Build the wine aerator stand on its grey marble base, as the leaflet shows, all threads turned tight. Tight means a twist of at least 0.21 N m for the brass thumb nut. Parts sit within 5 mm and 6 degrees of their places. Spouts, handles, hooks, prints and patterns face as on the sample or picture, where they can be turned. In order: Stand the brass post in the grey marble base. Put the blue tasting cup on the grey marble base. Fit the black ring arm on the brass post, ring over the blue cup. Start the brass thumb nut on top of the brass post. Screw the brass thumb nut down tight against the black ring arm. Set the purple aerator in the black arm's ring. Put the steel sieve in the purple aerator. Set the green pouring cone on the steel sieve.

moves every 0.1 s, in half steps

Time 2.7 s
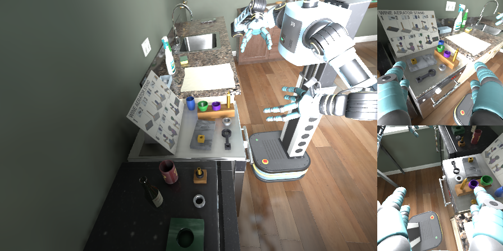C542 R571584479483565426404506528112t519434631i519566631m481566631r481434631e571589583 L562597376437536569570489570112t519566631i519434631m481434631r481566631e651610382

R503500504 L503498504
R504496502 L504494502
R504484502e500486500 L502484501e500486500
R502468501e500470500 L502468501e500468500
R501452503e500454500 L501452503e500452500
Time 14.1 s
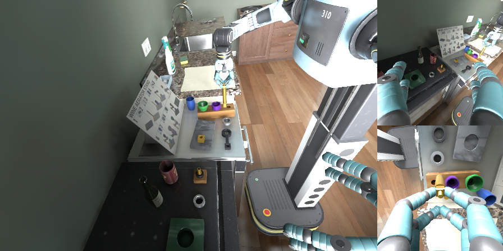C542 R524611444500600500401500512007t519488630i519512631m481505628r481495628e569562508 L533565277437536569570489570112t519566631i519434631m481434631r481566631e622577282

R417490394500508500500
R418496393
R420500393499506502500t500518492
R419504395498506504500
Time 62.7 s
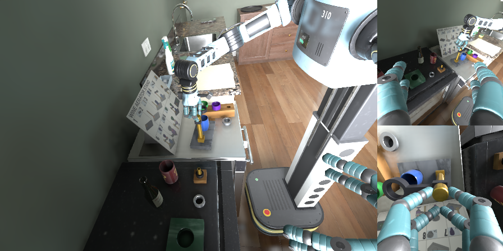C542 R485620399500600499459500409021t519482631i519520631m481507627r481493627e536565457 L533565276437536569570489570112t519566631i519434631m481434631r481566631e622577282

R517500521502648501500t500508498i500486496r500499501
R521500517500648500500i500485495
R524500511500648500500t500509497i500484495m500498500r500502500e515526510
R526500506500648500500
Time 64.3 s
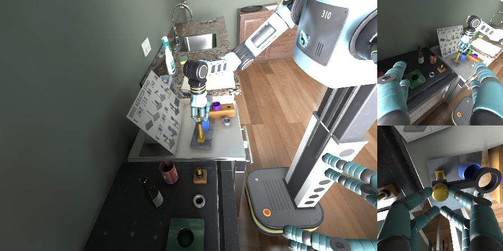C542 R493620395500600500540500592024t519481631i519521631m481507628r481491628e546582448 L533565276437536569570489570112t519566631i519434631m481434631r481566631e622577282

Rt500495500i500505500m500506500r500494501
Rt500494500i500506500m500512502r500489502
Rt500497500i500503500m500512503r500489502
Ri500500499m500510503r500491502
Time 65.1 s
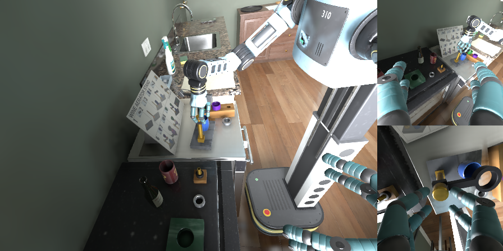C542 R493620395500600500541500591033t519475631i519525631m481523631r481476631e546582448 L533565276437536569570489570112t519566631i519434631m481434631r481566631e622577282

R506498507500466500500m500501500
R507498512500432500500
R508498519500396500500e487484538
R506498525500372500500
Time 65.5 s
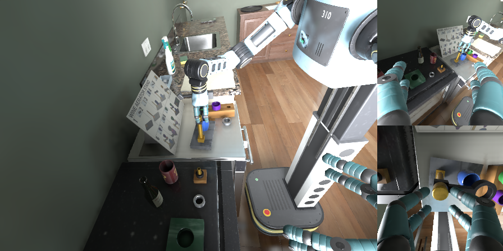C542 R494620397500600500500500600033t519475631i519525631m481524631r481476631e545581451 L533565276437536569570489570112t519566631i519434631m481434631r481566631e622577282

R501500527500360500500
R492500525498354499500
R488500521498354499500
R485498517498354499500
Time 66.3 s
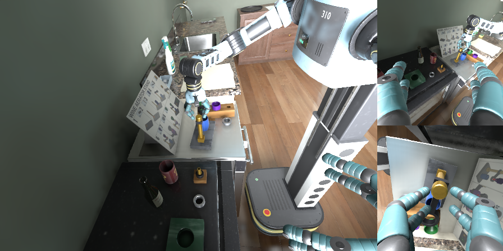C542 R489620402500600500401500483033t519475631i519525631m481524631r481476631e539571460 L533565276437536569570489570112t519566631i519434631m481434631r481566631e622577282

R480498495500352500500
R483498490500352500500
R487498485498354499500
R491498482498354499500
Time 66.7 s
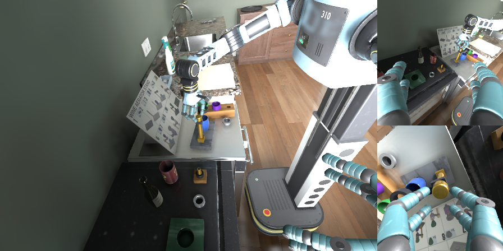C542 R486620399500600500450500413033t519475631i519525631m481524631r481476631e536566458 L533565276437536569570489570112t519566631i519434631m481434631r481566631e622577282

R494498480498352499500
R499498479499352502500
R506498478499352502500
R510498478499352502500e493480488
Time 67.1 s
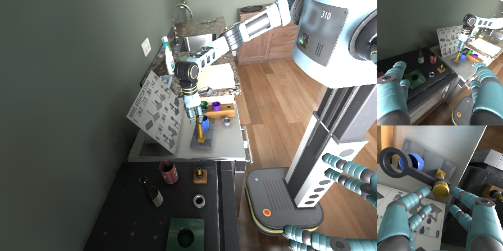C542 R485620396500600500525500403033t519475631i519525631m481524631r481476631e535563455 L533565276437536569570489570112t519566631i519434631m481434631r481566631e622577282

R515498483500354500500e493480492
R518498486500354500500e495482497
R522500491500352500500e496488503
R525498494500352500500e497492505
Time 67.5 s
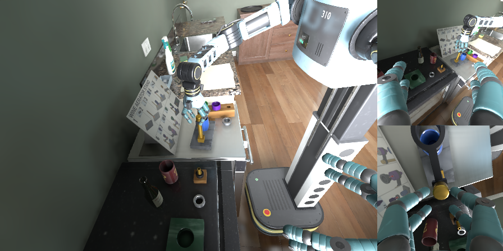C542 R488620392500600500595500467033t519475631i519525631m481524631r481476631e534560454 L533565276437536569570489570112t519566631i519434631m481434631r481566631e622577282

R527500499500352500500e498490513
R527500504500356500500t500505500i500495500m500496500r500505500
R523498508500370500500
R518498509500392500500t500505500i500495500m500496500
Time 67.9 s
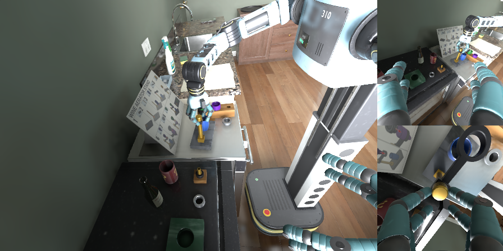C542 R492620393500600500588500547026t519479631i519521631m481521631r481479631e534558457 L533565276437536569570489570112t519566631i519434631m481434631r481566631e622577282

R512498508500430500500t500505500i500495500m500496500r500505500
R507500503500470500500t499500500i500499500m500496500
R500500500500520500500t500506498i500491497m500493498r500507498
R493500497500562500500t500511495i500482493m500486494r500514494
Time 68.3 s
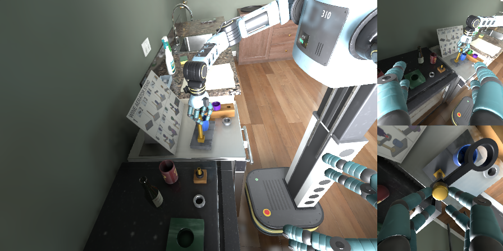C542 R493620393500600500581500558023t518480631i519520631m481516630r481485630e534558458 L533565276437536569570489570112t519566631i519434631m481434631r481566631e622577282

R486500496498602499500t500515494i500477490m500481492r500519491
R482500496500626500500
R479500501500640500500t500515495i500476490e500504480
R479500503500646500500i500477491r500508497
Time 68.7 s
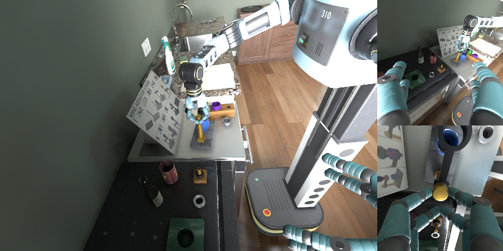C542 R490620392500600500600500499021t518482630i519519631m481506626r481494626e534560455 L533565276437536569570489570112t519566631i519434631m481434631r481566631e622577282

R480500510499648502500t500514495m500493497r500507497
R482498514500648500500
R484498519500648500500t500513496i500479492m500494498r500506498
R488498521500648500500t500512496m500495498r500505498
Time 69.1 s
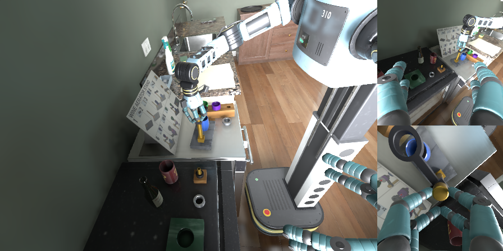C542 R486620394501600500554499416021t518482630i519519631m481506627r481494627e534561454 L533565276437536569570489570112t519566631i519434631m481434631r481566631e622577282

R493500523502648501500i500480492e505510509
R499500526502646501500t500511496i500481493m500496498r500504498
R503500526502646501500i500482494m500497499r500503499
R508500526500648500500t500510497i500483494m500498499
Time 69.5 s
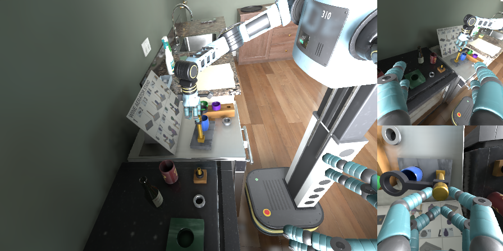C542 R485620398500600500481500402022t518482631i519520631m481507627r481494627e535564456 L533565276437536569570489570112t519566631i519434631m481434631r481566631e622577282

R513500524500648500500r500502499
R517500521500648500500m500498499
R521500517500648500500i499484494r500502499
R524500511500648500500t500510497m500499499r500501499e515524511
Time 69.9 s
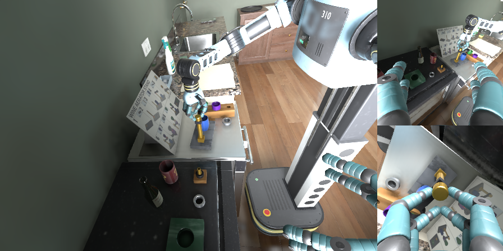C542 R488620401500600500407500462022t518481631i519520631m481507627r481494627e538568459 L533565276437536569570489570112t519566631i519434631m481434631r481566631e622577282

R526500506500648500500
R525500503500648500500
R524500496500648500500i499484494r500502499
R524500491501646498500i499483494m500497499
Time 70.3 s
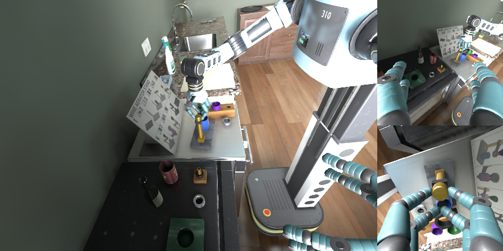C542 R491620401500600499412500548022t518481631i519519631m481507627r481494627e541573459 L533565276437536569570489570112t519566631i519434631m481434631r481566631e622577282

R519500487501646498500i499483494r500503499
R517500484500648500500i499483494
R511500481502648501500i499483494e514524465
R508500479502644501500i499483494e512520461
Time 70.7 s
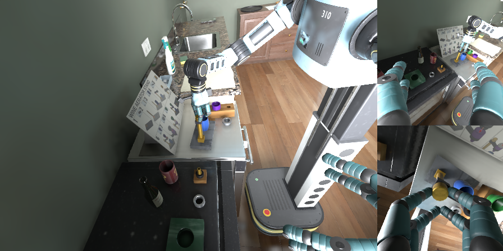C542 R494620398500600500480500598022t518481631i519519631m481507627r481494627e544579455 L533565276437536569570489570112t519566631i519434631m481434631r481566631e622577282

R503498479500630500500i499483494m500498499r500502499e510514460
R501498483500610500500t500508497i499487496e510512465
R500496491500572500500t500503499i500496499m500499500r500501500
R502498496t500499500i500501500m500501500r500499500
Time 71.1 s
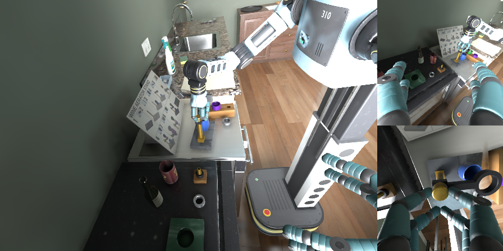C542 R493620395501600500538500592023t518481631i519520631m481507627r481494627e546581449 L533565276437536569570489570112t519566631i519434631m481434631r481566631e622577282

Rt500497500i500503500m500503500r500497500
Rt500495500i500505500m500505500r500495500
Rt500494500i500505499m500511502r500488502
Rt500497500i500503500m500512503r500487503
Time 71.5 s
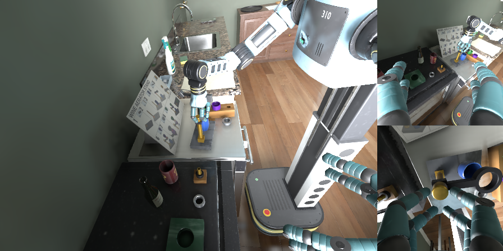C542 R494620395500600500541500591032t518476631i519524631m481512627r481489627e546581448 L533565276437536569570489570112t519566631i519434631m481434631r481566631e622577282

Ri500501500m500511503r500488503
Ri500499500m500508502r500492502
hold
Rm500503501r500497501
hold
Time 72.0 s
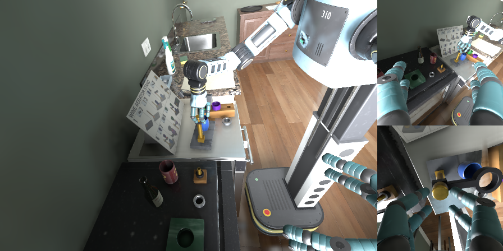C542 R493620395500600500540500592034t518475631i519525631m481524631r481476631e546581448 L533565276437536569570489570112t519566631i519434631m481434631r481566631e622577282

hold
R504498506499470502500
R505498513499436502500
R506498520499400502500
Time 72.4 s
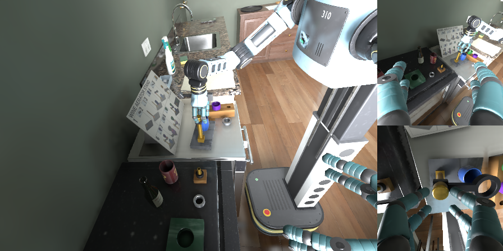C542 R494620396500600500526500597034t518475631i519525631m481524631r481476631e546581450 L533565276437536569570489570112t519566631i519434631m481434631r481566631e622577282

R504498524500378500500
R500498524500366500500
R493498523500360500500e479468534
R488498521500358500500
